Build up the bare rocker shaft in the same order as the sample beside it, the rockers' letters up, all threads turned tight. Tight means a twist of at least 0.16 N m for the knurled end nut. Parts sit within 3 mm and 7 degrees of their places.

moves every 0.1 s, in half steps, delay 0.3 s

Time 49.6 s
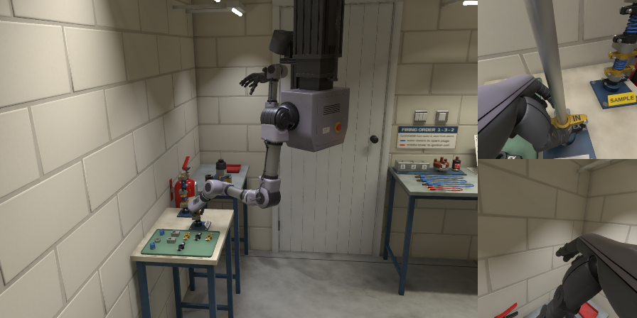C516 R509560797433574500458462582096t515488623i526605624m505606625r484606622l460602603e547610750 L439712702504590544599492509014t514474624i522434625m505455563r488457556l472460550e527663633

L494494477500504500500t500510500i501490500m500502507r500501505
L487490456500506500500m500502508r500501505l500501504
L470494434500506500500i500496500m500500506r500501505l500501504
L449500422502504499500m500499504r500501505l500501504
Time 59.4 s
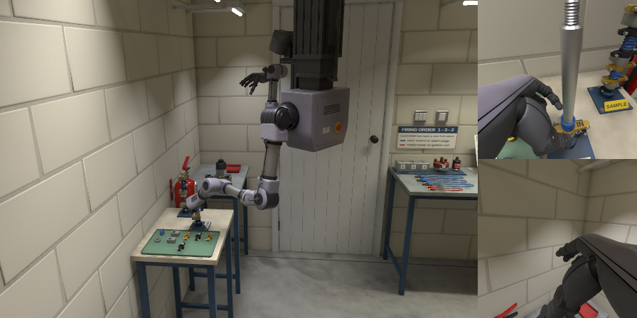C516 R509560797433574500458462582096t515488623i526605624m505606625r484606622l460602603e547610750 L438706699506587549599491504028t515484624i523424626m505456569r488458561l473462556e525661626

L550550416494500502500m500500501
L551552420494500502500
L548550423494500500500
L539540439494500500500
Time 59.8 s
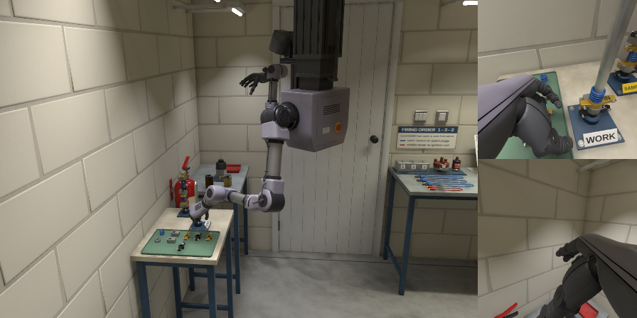C516 R509560797433574500458462582096t515488623i526605624m505606625r484606622l460602603e547610750 L446712681506588546599491505032t515486624i523421626m505456574r489460566l473463559e529657609

L528528457
L514514478498500501500
hold
hold
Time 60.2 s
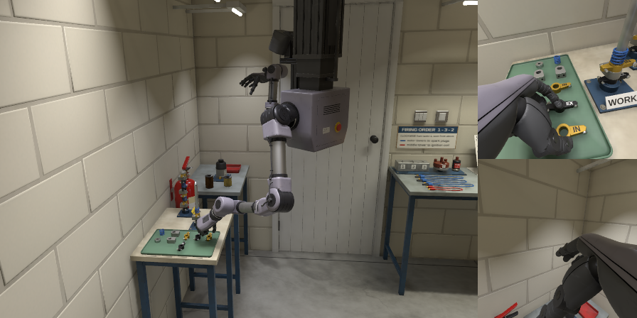C516 R509560797433574500458462582096t515488623i526605624m505606625r484606622l460602603e547610750 L455722667505590543600492505032t515486624i523421626m505456574r489460566l473463559e537652598

hold
L503516508t500498500i500502500
L503530514t500495500i499505500
L503528514t500491500i499508500
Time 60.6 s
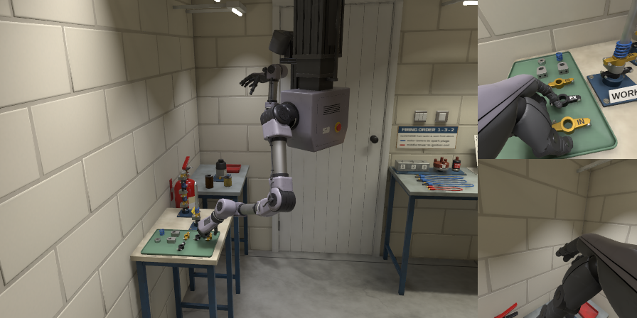C516 R509560797433574500458462582096t515488623i526605624m505606625r484606622l460602603e547610750 L456723665505591542600492505032t515486624i523421626m505456574r489460566l473463559e538651596

L501514504500502500500t500489500i499510500
Lt500489500i499511500
L500500500t500491500i499505500
Lt500497500i500505500
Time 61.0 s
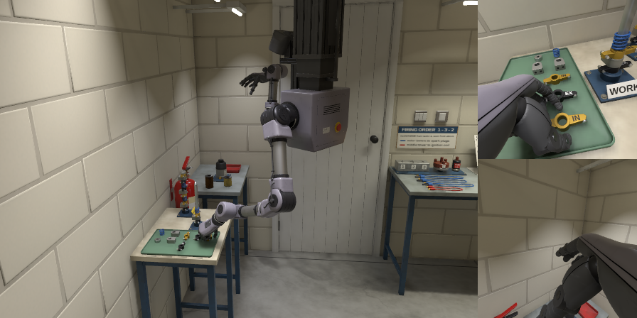C516 R509560797433574500458462582096t515488623i526605624m505606625r484606622l460602603e547610750 L456728667505591542600492505020t515478624i523429626m505456574r489460566l473463559e539654600

Li500505499
Lt501493498i499512497m500500498r500500498l500499499
L500496500t502486495i499516494m500500497r500500497l500500497
L500478500t502484495m500500497
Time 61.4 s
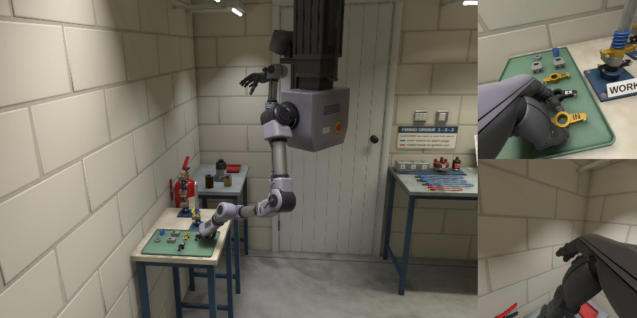C516 R509560797433574500458462582096t515488623i526605624m505606625r484606622l460602603e547610750 L456728667506591542600492504012t515473625i522434626m505456574r489460566l473463559e539654600

L499454503t503483495i499516494m500500497r500500497l500500498
L496426506t503482495m500500497r500500497l500500498
L493404511i499517494m500500497l500500498
L492396515m500500497r500500497l500500498
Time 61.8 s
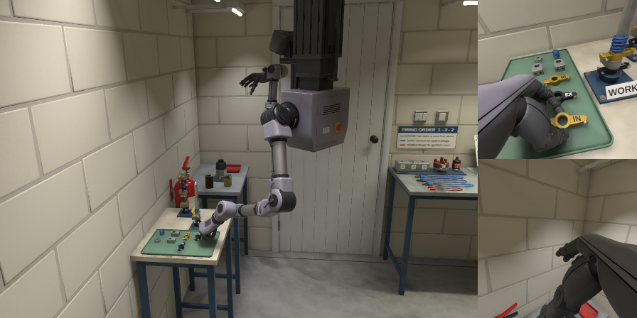C516 R509560797433574500458462582096t515488623i526605624m505606625r484606622l460602603e547610750 L456725667506591542600492504011t514473624i522437625m505456571r489460563l473463557e539653599

L492396520
L491394522t505482495m500500497r500499497l500499498
L490396520500500500500
L490398520m500500497r500499498l500499498
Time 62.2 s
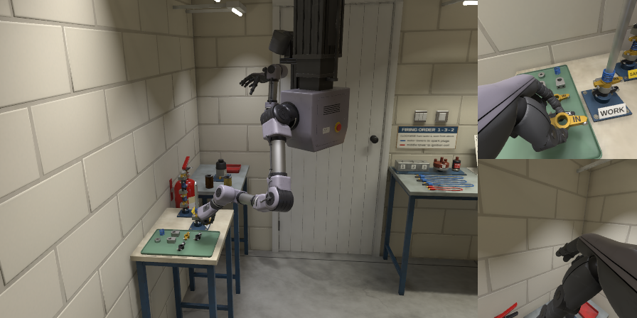C516 R509560797433574500458462582096t515488623i526605624m505606625r484606622l460602603e547610750 L455705669505591542600492504010t513472624i522437625m505456567r489460559l473463554e535649592

L489398523
L485400530
L480406540m500499499r500498499l500499499
L469426559
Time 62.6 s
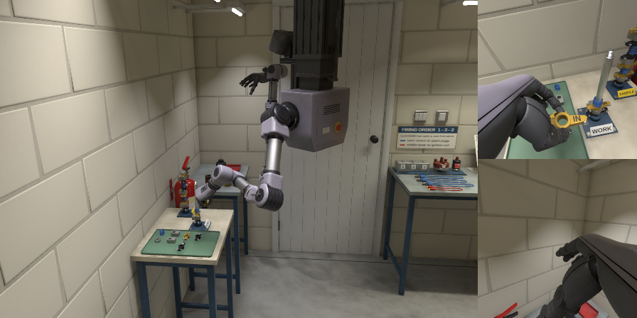C516 R509560797433574500458462582096t515488623i526605624m505606625r484606622l460602603e547610750 L453683674505591542600492505010t514472624i522437625m505456564r488459557l473461552e525645588

L462446576
L458470590
L458490588
L467498572
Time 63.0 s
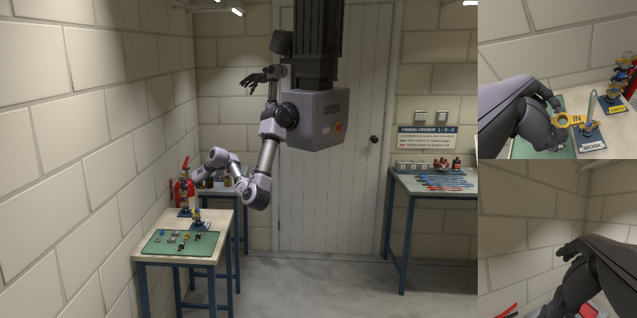C516 R509560797433574500458462582096t515488623i526605624m505606625r484606622l460602603e547610750 L448665684505591542600492505011t514472624i522437625m505455563r488457556l472460551e513647595

L475500552
L489502525
hold
hold
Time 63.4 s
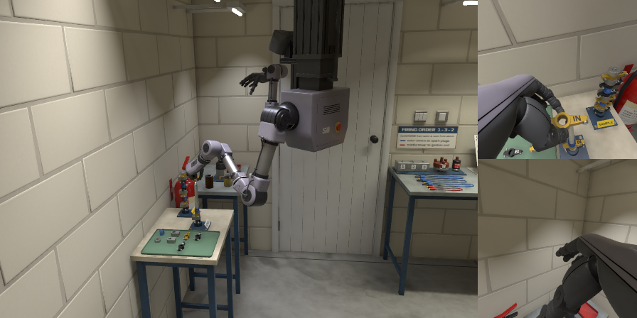C516 R509560797433574500458462582096t515488623i526605624m505606625r484606622l460602603e547610750 L440662702506591542600492504011t514472624i522437625m505455563r488457555l472460551e512660633

hold
L497510499506494498500
L497520497509490497500
L499528496
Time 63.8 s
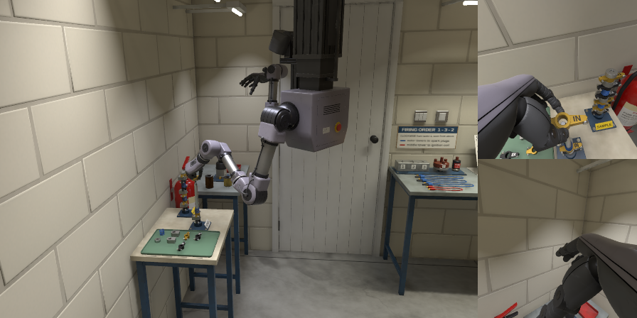C516 R509560797433574500458462582096t515488623i526605624m505606625r484606622l460602603e547610750 L439662703506591542600492504011t514472624i522437625m505455563r488457555l472460551e513660635

L499534498
L500550500
L500566500
L500584500
